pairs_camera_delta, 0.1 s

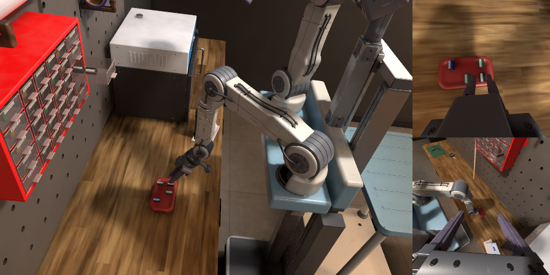R 103 -459 1070, -52 85 7, -75 -49 45, 80. L -141 167 1376, -54 53 66, 7 -75 66, 24. Camera 1129, 10 -75 -66

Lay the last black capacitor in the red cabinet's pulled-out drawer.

R: position x=+0 y=+0 z=+0 | L: position x=-1 y=+2 z=+2 rotation rx=+0.0 ry=+0.1 rz=+0.0
